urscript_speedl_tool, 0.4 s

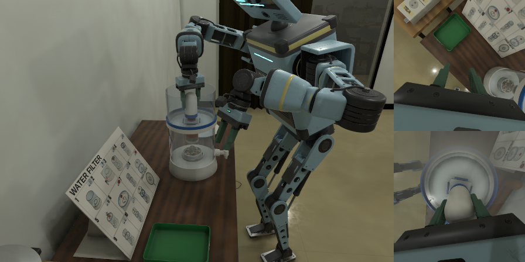R -38 438 1106, 0 100 0, -92 0 -38, 53. L 71 447 780, -36 91 -19, -46 0 89, 44. Base. Camera 761, -1 46 89, 100 3 0

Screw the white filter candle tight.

speedl(in_tool([0.002, 0.000, 0.000, 0.00, 0.00, 0.01]), a=5) # right
rq_move(104) # right
speedl(in_tool([0.000, 0.000, 0.000, 0.00, 0.00, 0.00]), a=5) # left
rq_move(153) # left
set_base([0.000, 0.000, 0.000])
